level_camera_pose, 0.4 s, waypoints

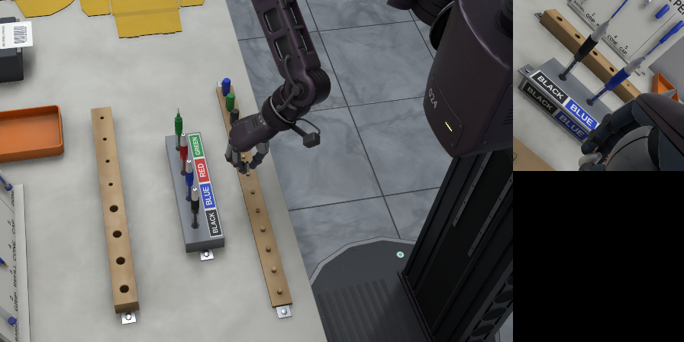R 46 1062 817, 0 100 0, -98 0 -22, 5, tips 13 29 104, 21 47 105, 6 47 105, -8 35 51, -18 34 47. Base. Camera 1146, 5 80 60, 100 -6 0
R512766454500600500402500478005t500500500i500500500m500500500r500500500l500500500 B500500500

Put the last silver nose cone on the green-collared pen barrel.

R494742464500600500402500478000t501505499i499498499m500498499
